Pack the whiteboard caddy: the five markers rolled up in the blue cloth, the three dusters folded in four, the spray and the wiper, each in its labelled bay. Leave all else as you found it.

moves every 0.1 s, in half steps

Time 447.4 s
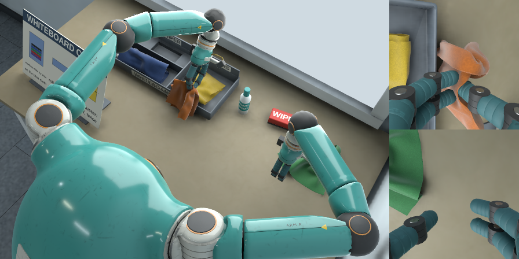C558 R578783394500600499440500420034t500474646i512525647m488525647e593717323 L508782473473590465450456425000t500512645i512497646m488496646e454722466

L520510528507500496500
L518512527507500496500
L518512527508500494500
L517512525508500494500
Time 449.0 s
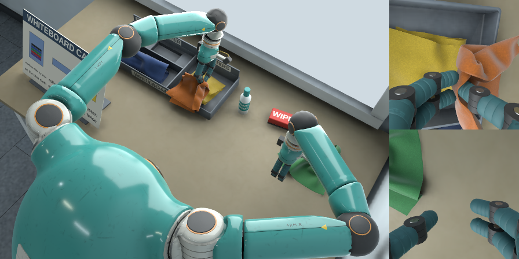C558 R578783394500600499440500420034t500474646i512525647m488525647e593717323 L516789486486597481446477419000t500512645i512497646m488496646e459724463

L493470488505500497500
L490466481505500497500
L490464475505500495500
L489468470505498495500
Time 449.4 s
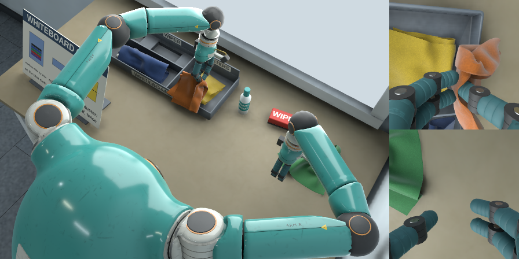C558 R578783394500600500440500420034t500474646i512525647m488525647e593717323 L514782481489598486446482418000t500512645i512497646m488496646e451718467

L490472465505488497500e471464509
L495476455506478499500e474468506
L500476442506472499500
L504480433506468499500
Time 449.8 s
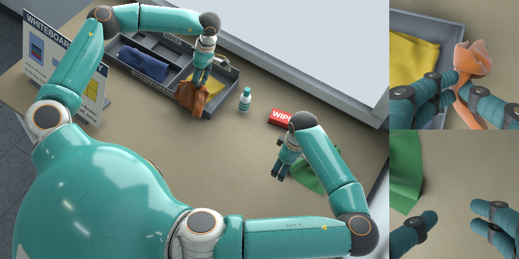C558 R578783394500600499440500420034t500474646i512525647m488525647e593717323 L514777470492599489460487409000t500512645i512497646m488496646e445712469

L509478430508468500500
L510488433508468500500
L513494439506468499500
L513498448504468499500
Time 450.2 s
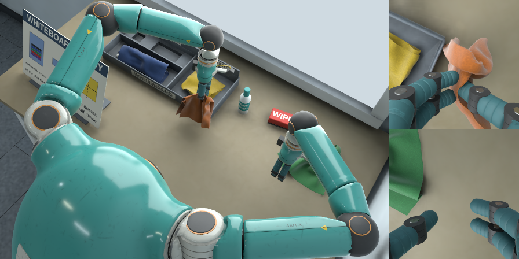C558 R578783394500600499440500420034t500474646i512525647m488525647e593717323 L516774456495600494483493402000t500511645i512497646m488496646e445707467

L514498450502468500500
L516500452500468500500
L516500452502468500500
L515500454502468500500e522486487
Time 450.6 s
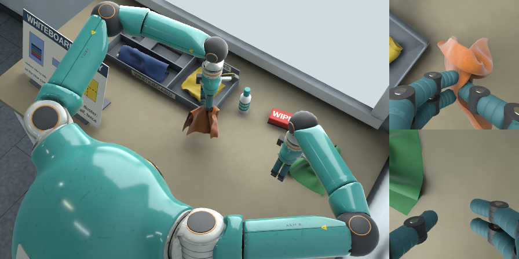C558 R578783394500600499440500420034t500474646i512525647m488525647e593717323 L520774446496600494508495400000t500511645i512497646m488496647e449706465

L515500454502468499500e522482485
L515502456502468499500e522490487
L517502457502468500500e524492485
L517502457502468500500
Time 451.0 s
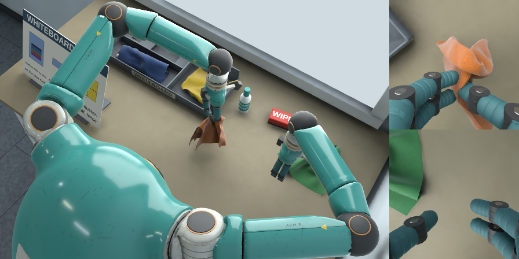C558 R577783394500600499440500420034t500474646i512525647m488525647e593717323 L524775436498600495532496405000t500511645i512497646m488496647e455703462

L518502459502468499500
L520504462502468499500
L520504462502468500500
L522504462504468501500
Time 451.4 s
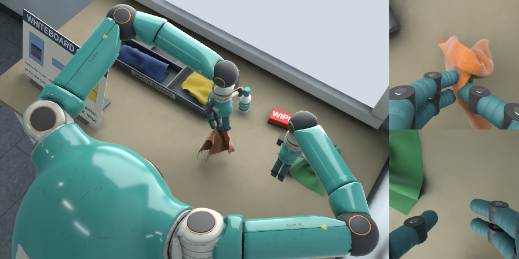C558 R577783394500600499440500420034t500474646i512525647m488525647e593717323 L528775427499600497554498416000t500511645i512497646m488496647e461701458

L523506465504468501500
L525508467502468499500
L524508469502468499500
L525506473502470500500
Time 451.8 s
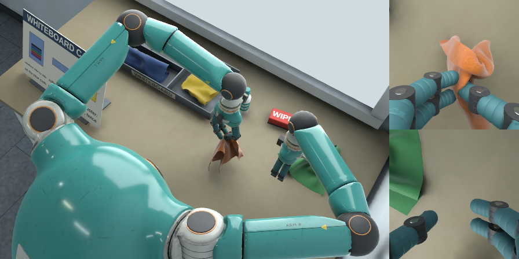C558 R577783394500600499440500420034t500474646i512525647m488525647e593717323 L534777420500600499573499432000t500511645i512497646m488496647e468701453

L522506479502476500500
L516506485502482499500
L508504494500490498500
hold
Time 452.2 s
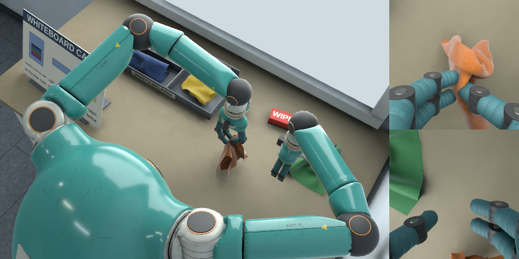C558 R578783394500600499440500420034t500474646i512525647m488525647e593717323 L536778417500600500580500440000t500511645i512497646m488496647e472701450

L500500500500500500500
hold
hold
hold
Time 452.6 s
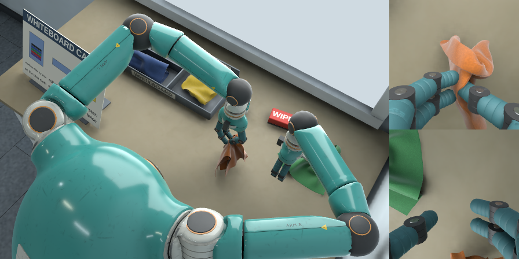C558 R578783394500600499440500420034t500474646i512525647m488525647e593717323 L536778417500600500580500440000t500511645i512497646m488496647e472701449

L500506500
L500514500
L498522500
L498526500
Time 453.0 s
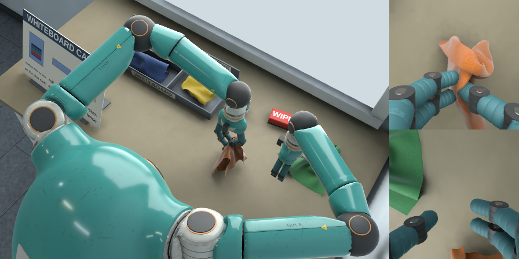C558 R578783394500600499440500420034t500474646i512525647m488525647e593717323 L536782417500600500580500440000t500511645i512497646m488496647e472703450

L500528500
L500526500
L500522500
L500516500
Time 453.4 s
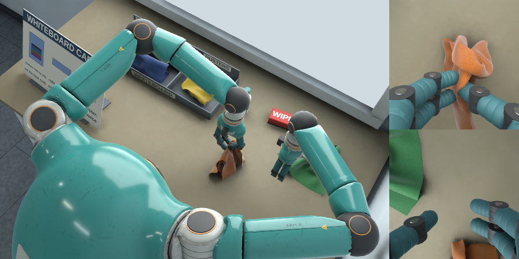C558 R578783394500600499440500420034t500474646i512525647m488525647e593717323 L536787417500600500580500440000t500511645i512497646m488496647e473706450

L500508500
hold
hold
hold
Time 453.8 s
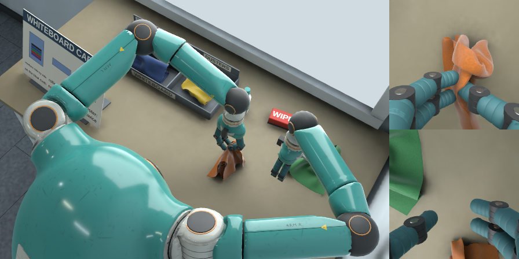C558 R578783394500600499440500420034t500474646i512525647m488525647e593717323 L536787417500600500580500440000t500511645i512497646m488496647e473706450

hold
hold
hold
L497494503501500502500
L492488508503500505500
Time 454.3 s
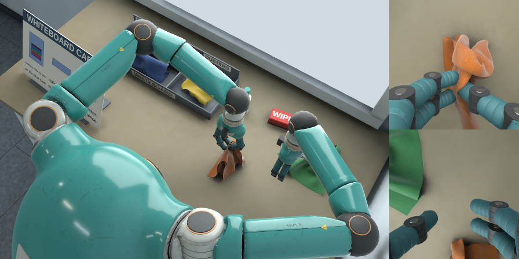C558 R578783394500600499440500420034t500474646i512525647m488525647e593717323 L536787418499600500580501440000t500511645i512497646m488496647e473706450

L487482509504500507500
L487480509506500510500
L492486508508500510500
L495494503508500508500
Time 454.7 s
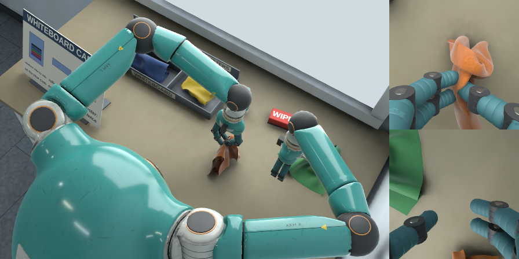C558 R577783394500600499440500420034t500474646i512525647m488525647e593717323 L533783420493600505580508440000t500511645i512497646m488496647e474703448

L500500498504500507500e514494483
L505506495503500505500
L510510492505500505500
L513512491505500505500
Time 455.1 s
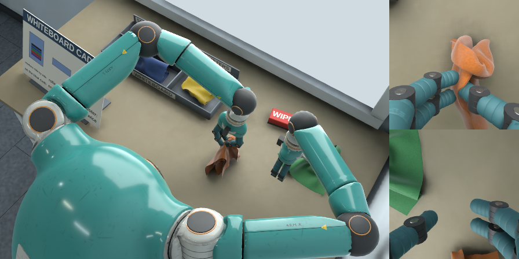C558 R577783394500600499440500420034t500474646i512525647m488525647e593717323 L534784419488599508579514441000t500511645i512497646m488496647e477703445

L513512491503500503500
L513512491503500503500
L511510490
L511508490498500500500
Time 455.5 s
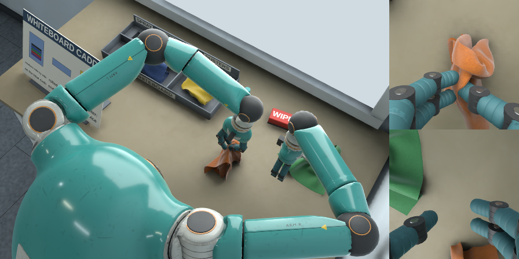C558 R578783394500600499440500420034t500474646i512525647m488525647e593717323 L537787417486598511579518441000t500511645i512497646m488496647e481706441

L512508493499500498500
L512506493499500498500
L513506491499500498500
L513506491499500498500
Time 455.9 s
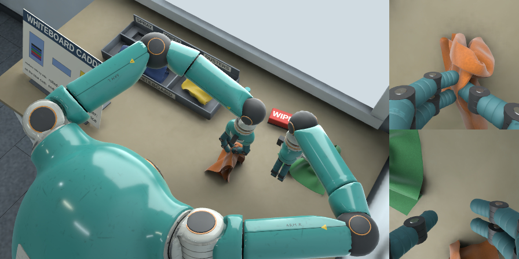C558 R577783394500600499440500420034t500474646i512525647m488525647e593717323 L540788415487599509579516441000t500511645i512497646m488496647e483707439

L510504492499500498500
L508502494
hold
hold
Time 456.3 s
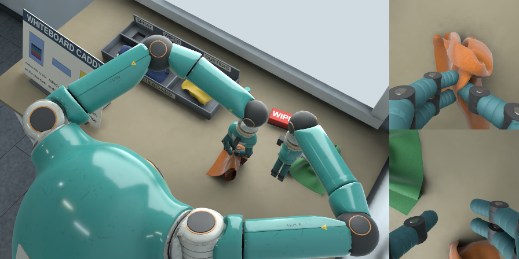C558 R578783394500600499440500420034t500474646i512525647m488525647e593717323 L541789414488599508579514441000t500511645i512497646m488496647e484708438

hold
hold
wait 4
L498494501499500498500
L495486505
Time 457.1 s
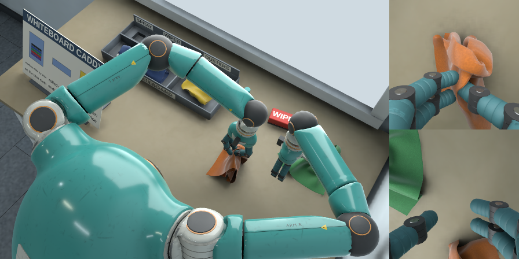C558 R578783394500600499440500420034t500474646i512525647m488525647e593717323 L541788414489599508579513441000t500511645i512497646m488496647e483708439

L490478508499500498500
L487476509497500497500
L485476511497500497500
L482478514497500497500
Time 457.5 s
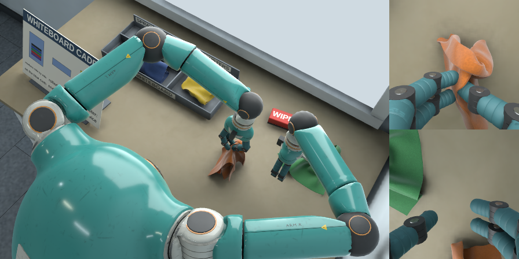C558 R578783394500600500440500420034t500474646i512525647m488525647e593717323 L539784416492599506580511440000t500511645i512497646m488496647e479704443

L479480518
L475484519
L470486521
L467486525501500502500
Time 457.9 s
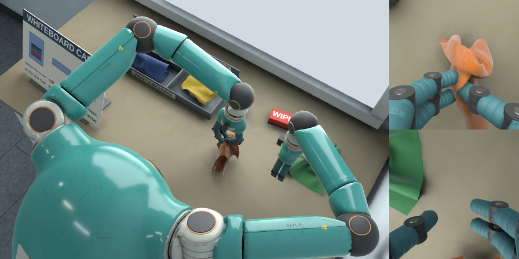C558 R578783394500600500440500420034t500474646i512525647m488525647e593717323 L533780420493600505580509440000t500511645i512497646m488496647e473701448

L472490522
L479494518
L490500508
L500506500
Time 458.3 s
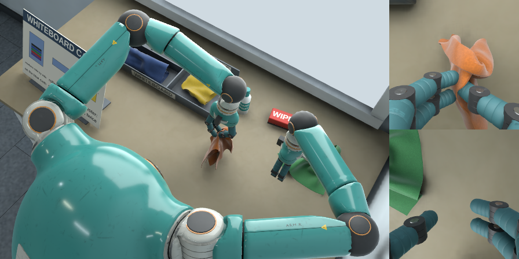C558 R577783394500600499440500420034t500474646i512525647m488525647e593717323 L528778423492599506580510440000t500511645i512497646m488496647e469699451

L508514494
L513518491
L513518489
L513516489
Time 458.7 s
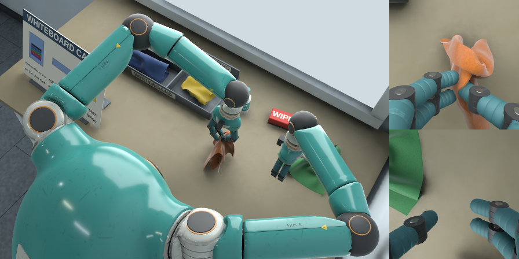C558 R578783394500600499440500420034t500474646i512525647m488525647e593717323 L531782422491599506580511440000t500511645i512497646m488496647e472702450

L513512489499500498500
L515510489497500495500e505502495
L515508489496500493500
L515508489495500495500
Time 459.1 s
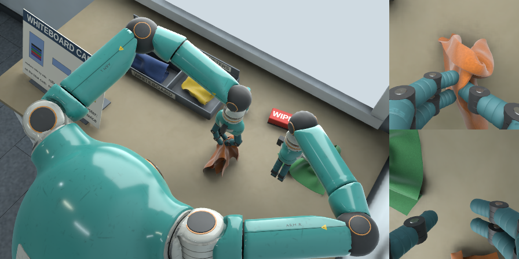C558 R577783394500600499440500420034t500474646i512525647m488525647e593717323 L534784419494600504580507440000t500511645i512497646m488496647e474703448

L515508487497500495500
L515506487497500495500
L518504486497500495500
L518504486497500495500
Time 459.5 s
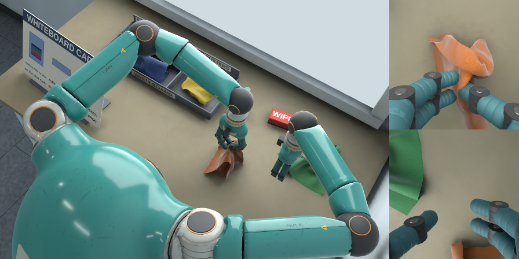C558 R578783394500600499440500420034t500474646i512525647m488525647e593717323 L537786417498600502580503440000t500511645i512497646m488496647e475705447

L515502489497500495500
L510502492
hold
L502500499
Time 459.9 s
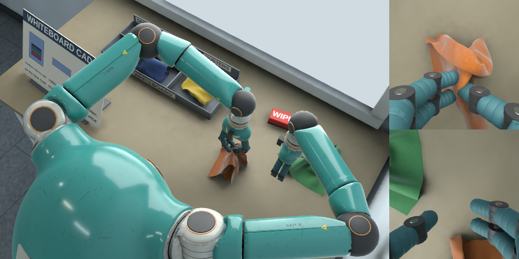C558 R578783394500600499440500420034t500474646i512525647m488525647e593717323 L540786415500600500580500440000t500511645i512497646m488496647e476706447

hold
hold
hold
hold
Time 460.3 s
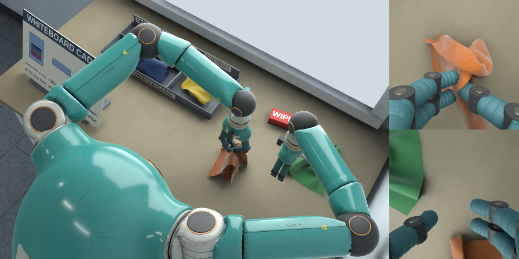C558 R578783394500600499440500420034t500474646i512525647m488525647e593717323 L540786415500600500580500440000t500511645i512497646m488496647e477706446

hold
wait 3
L500502502
L498506501
L496510501
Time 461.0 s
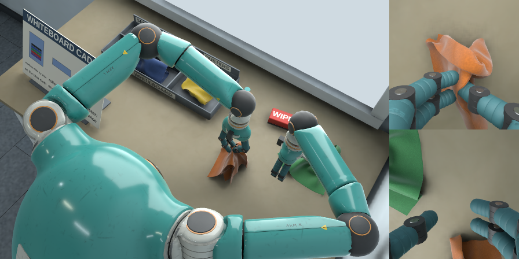C558 R578783394500600499440500420034t500474646i512525647m488525647e593717323 L540787415500600501580500440000t500511645i512497646m488496647e476706447

L498512501
L498514501
L498514501
L498514501
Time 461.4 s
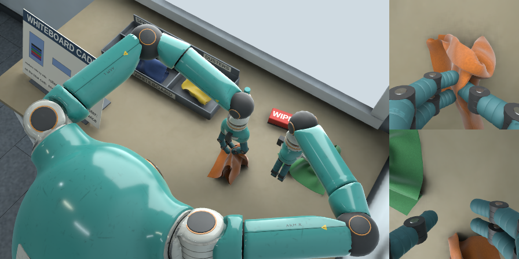C558 R578783394500600499440500420034t500474646i512525647m488525647e593717323 L539790415500600500580500440000t500511645i512497646m488496647e476708447

L500516500
L500516500
L500516500
L500516500
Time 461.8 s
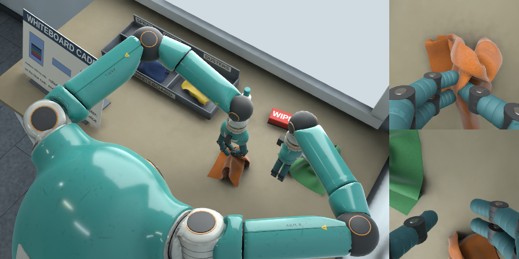C558 R578783394500600499440500420034t500474646i512525647m488525647e593717323 L539793415500600500580500440000t500511645i512497646m488496647e477710447

L500516500
L500512500
L500510500
hold
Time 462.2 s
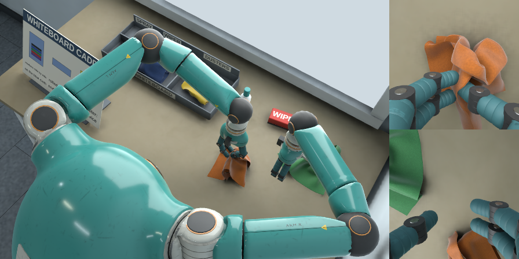C558 R578783394500600499440500420034t500474646i512525647m488525647e593717323 L539796415500600500580500440000t500511645i512497646m488496647e477711447

hold
hold
L500504498
L503508497
L505512495
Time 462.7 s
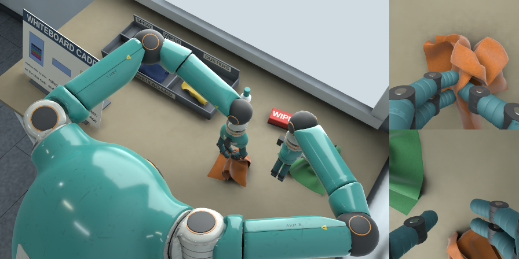C558 R577783394500600499440500420034t500474646i512525647m488525647e593717323 L539797415500600500580500440000t500511645i512497646m488496647e478712447

L507514496
L505516497
L505516495
L505516495
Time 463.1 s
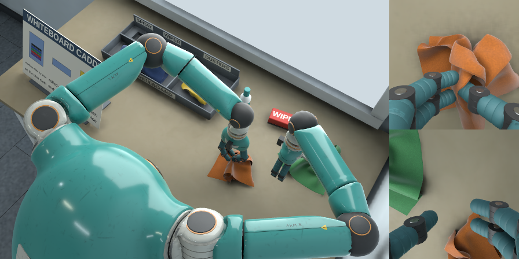C558 R577783394500600499440500420034t500474646i512525647m488525647e593717323 L541800414500600500580500440000t500511645i512497646m488496647e479715446

L505516497
L502516499
L502516499
L502514499
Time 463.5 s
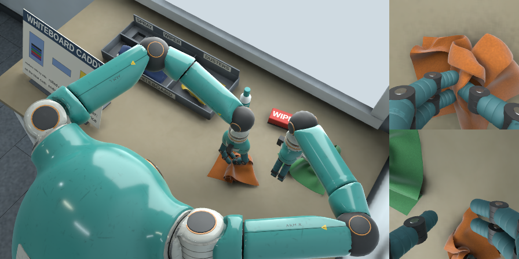C558 R577783394500600499440500420034t500474646i512525647m488525647e593717323 L542804414500600500580501440000t500511645i512497646m488496647e480717445

L502514499
L502512499
L500508498
L500504498
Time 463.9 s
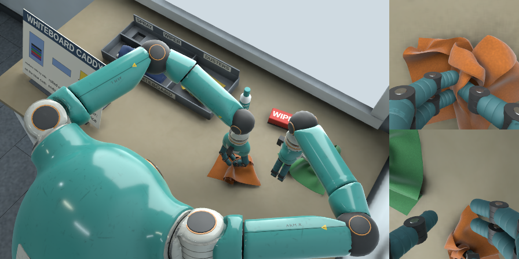C558 R578783394500600499440500420034t500474646i512525647m488525647e593717323 L542806413500600501580501440000t500511645i512497646m488496647e481719444

hold
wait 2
Lt500483491i500510493m500512493
Lt500498498i500495499m500496498
Lt500509501i500485501m500486500
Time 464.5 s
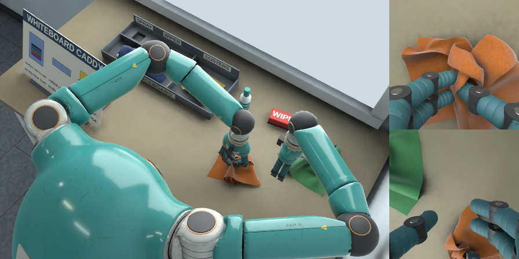C558 R578783394500600499440500420034t500474646i512525647m488525647e593717323 L542806413500600501580500440000t500511644i512493646m488493646e481719444

Lt500511501i500484501m500485500
Lt500511502i500487501m500487501
Lt500504501i500494501m500494501
Li500498500m500499500
hold
Li500501500
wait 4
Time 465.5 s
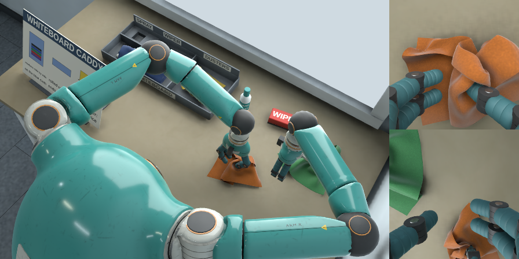C558 R578783394500600499440500420034t500474646i512525647m488525647e593717323 L542806413500600501580500440024t500521646i512480647m488480646e481719444

L500494500t500503500i500497500m500497501
L500486500
L498478500m500498500
L498472501
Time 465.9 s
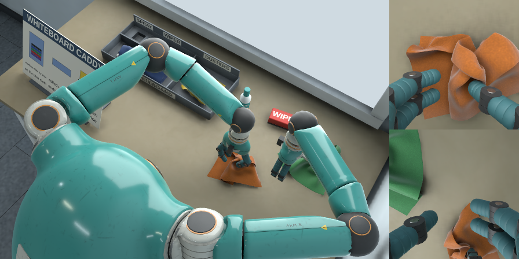C558 R578783394500600499440500420034t500474646i512525647m488525647e593717323 L542803413500600500580500440029t500524646i512478647m488478647e481717444

L498470501
L498472500500498500500
L496472499498492500500e496476501
L496472501500486500500
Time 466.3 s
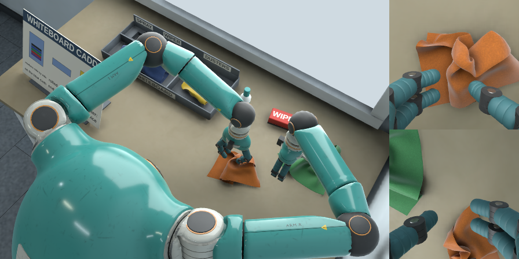C558 R578783394500600500440500420034t500474646i512525647m488525647e593717323 L541796413500600500582500443029t500524646i512477647m488478647e479713445

L491472504500478500500
L485474502500472502500
L482474506500468502500
L478474507500468500500
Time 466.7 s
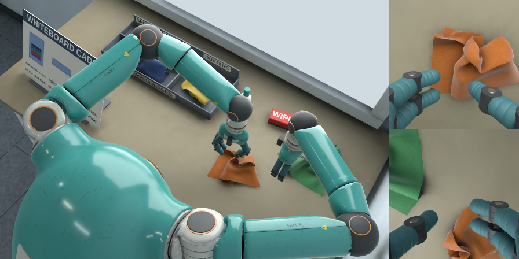C558 R578783394500600499440500420034t500474646i512525647m488525647e593717323 L538791414500600500593500462029t500524646i512477647m488478647e477707447

L471474507500468500500
L467476508500468500500
L464478512500468500500
L464478512500470502500
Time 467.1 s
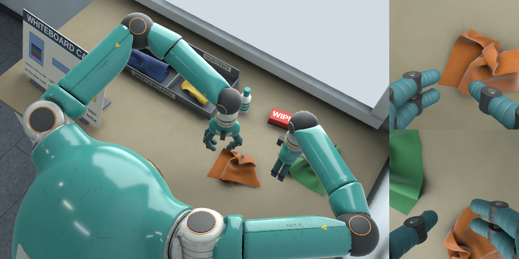C558 R578783394500600500440500420034t500474646i512525647m488525647e593717323 L530785416501600500599499486029t500524646i512477647m488478647e471701450

L469482509500476502500
L478488507500482502500
L489494503
hold
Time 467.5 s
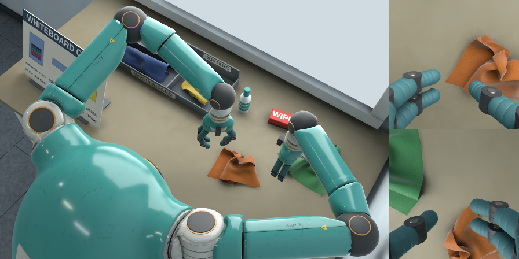C558 R578783394500600499440500420034t500474646i512525647m488525647e593717323 L526783417500600500600500497029t500524646i512477647m488478647e467698453

L500500500500500500500
hold
R498500500500502500500t500504500i500496500m500495500 Lt500495500i500505500m500504500
R496500501500508500500t500512500i500488500m500488500 L500504498500504498500t500489500i500506500m500510500
R494502501500514500500t500512500i500488500m500488500 L499510496500510498500t500494500i500506500m500507500
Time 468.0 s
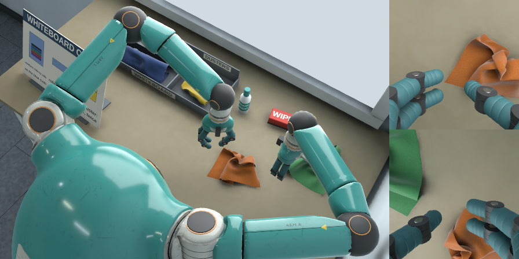C558 R577783394500600499437500423020t500481646i512519647m488518647e593717323 L526783417501600500600499495018t500517646i512482647m488483647e466698453

R491504502502522500500t500504499i500497499m500497499 L499516496499516498500t500494500i500506500m500505500
R487506501502530500500t500512496i500491497m500490497 L499520494497518495500t500498500i500501500m500501500
R485508501500532500500t500504499i500497499m500497499 L500520492497520495500t500493497i500505498m500504498
R483510502500532500500t500511496i500491497m500491497e500500510 L500522492497520495500t500498500i500503500m500502500
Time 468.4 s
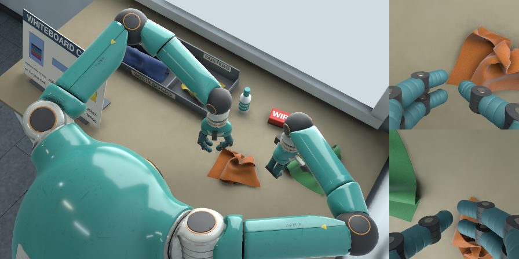C558 R574784394500600500421500438004t500490644i512511645m488511645e593718323 L526788415503600498598496480008t500512645i512486646m488487646e466701454

R483512502500532502500t500497502i500501501m500501501e500498508 L502522490497520495500t500495498i500505499m500504499e501512502
R485512502500532502500t500502500i500499500m500498500 L502522492498522493500t500492497i500507498m500506498
R485514502500532500500t500494503i500503502m500504502 L504522493498522493500t500502501i500500501m500500501
R483518502500532500500 L504526493497520495500i500498501
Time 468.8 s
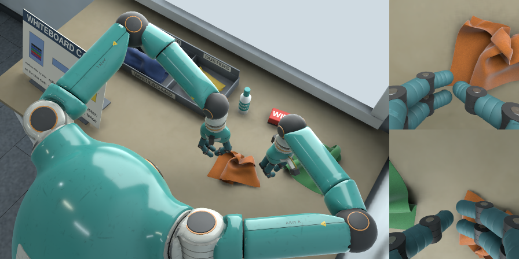C558 R570787395499600500408499460004t500489645i512511646m488510646e593718325 L527793414507600495593492465002t500509644i512490646m488490646e467704455

R481518502502532500500 L506524493499518496500
R481518502502532500500i500501501 L506524491499514498500
R481520503500532502500 L509526490499510498500
R479524503500532502500 L511526490499508498500
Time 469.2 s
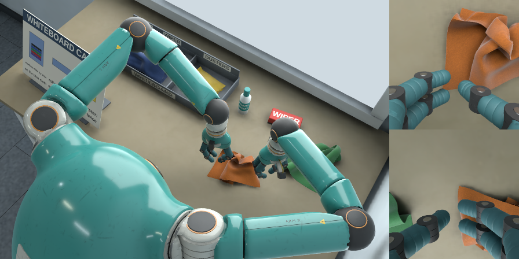C558 R566792395498600501401498483008t500487646i512512647m488512646e593721327 L529799411508599493589490456008t500513646i512488647m488488647e468709455

R477530503500532500500 L511528490500506498500
R474534504500532500500 L511528490500506498500
R478534505500532502500 L508524492499506498500
R479536503500532502500 L505520495499506498500
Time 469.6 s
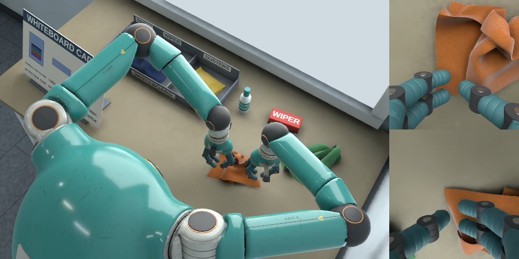C558 R561799396498600501400498508008t500487646i512512647m488512646e593725330 L531804410509599493587488452008t500513646i512488647m488488647e471713454

R485534502502532500500 L503520497
R491528502502528500500e499510506 L500518498
R496526501500516502500 L500516500
R498524501 L500514502
